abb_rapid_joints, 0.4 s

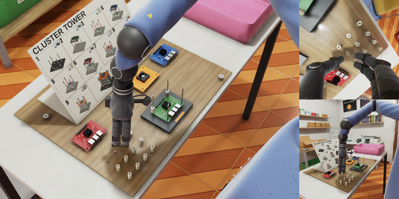R joints 118 10 -114 121 -48 16 54, 526 156 62, -11 19 -98, -84 50 19, 28, tips 0 -26 176, 15 25 178, -15 24 178. Torso joints 553. Camera -79 463 1088, 51 -35 -78, -57 -82 0
MoveAbsJ [117.5,9.9,-113.6,120.8,-47.9,16.3,53.7], vmax, fine, tool0;
g_MoveTo 28.1;
Set_thumb [0.0,-25.8,176.2];
Set_index [15.2,25.3,177.9];
Set_middle [-15.2,24.3,178.0];
Set_torso [553.3];

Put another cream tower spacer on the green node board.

MoveAbsJ [116.0,9.6,-114.4,120.6,-47.7,14.7,53.2], vmax, fine, tool0;
g_MoveTo 13.3;
Set_thumb [0.0,-18.8,176.2];
Set_index [15.2,16.8,177.9];
Set_middle [-15.2,15.6,178.0];
